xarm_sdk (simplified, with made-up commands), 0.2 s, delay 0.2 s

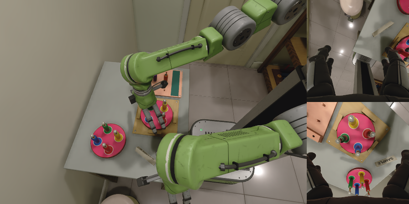R 531 85 112, -5 -4 -100, -56 83 0, 126, tips 18 -99 128, 18 102 129, -18 101 129, -18 -102 129. L 426 331 165, -1 0 -100, 37 -93 0, 126, tips 18 74 147, 18 -74 147, -18 -74 147, -18 74 147. Base. Camera 468 393 696, 6 -51 -86, -99 -11 -1
right.set_servo_cartesian([530.8, 85.0, 112.1, -179.9, -3.9, -146.0])
right.set_gripper_position(850)
right.move_thumb(18.0, -99.2, 127.8)
right.move_index(18.4, 101.9, 128.8)
right.move_middle(-18.4, 101.4, 129.2)
right.move_ring(-18.4, -102.0, 129.1)
left.set_servo_cartesian([425.7, 331.2, 164.6, -179.8, 0.3, 21.6])
left.set_gripper_position(850)
left.move_thumb(18.4, 74.0, 146.6)
left.move_index(18.4, -74.1, 146.5)
left.move_middle(-18.4, -74.1, 146.5)
left.move_ring(-18.4, 74.1, 146.5)
base.move(0.0, 0.0, 0.0)

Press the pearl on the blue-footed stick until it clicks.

right.set_servo_cartesian([494.1, 53.2, 131.7, -180.1, -14.1, -145.9])
right.move_thumb(18.0, -100.7, 126.4)
right.move_index(18.4, 102.5, 128.8)
right.move_middle(-18.4, 102.3, 128.8)
right.move_ring(-18.4, -102.3, 128.8)
left.set_servo_cartesian([425.6, 331.0, 164.3, -179.8, 0.3, 21.6])
base.move(0.1, 0.0, 0.0)
